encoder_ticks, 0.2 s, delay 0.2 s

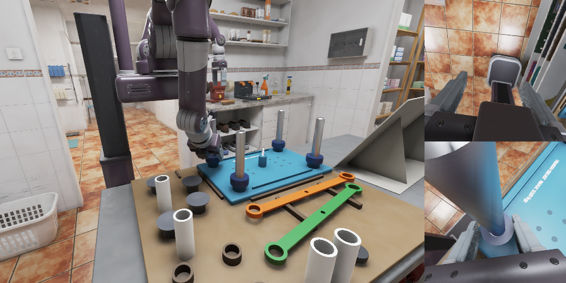R joints 92 38 63 90 51 36 -14, 159 -302 921, 47 51 -72, 73 -68 0, 56. L joints -1 23 13 106 0 38 1, 439 180 1136, 0 0 -100, 0 -100 0, 94. Torso joints 873. Base. Camera -109 -884 1192, 40 86 -32, 90 -43 -2
3095,2484,2769,3073,2633,2452,1893,56,2034,2308,2194,3254,2049,2484,2061,94,873,0,0,2048

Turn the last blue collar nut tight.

3076,2496,2748,3061,2631,2467,1920,56,2034,2311,2194,3251,2048,2485,2062,94,873,0,0,2048
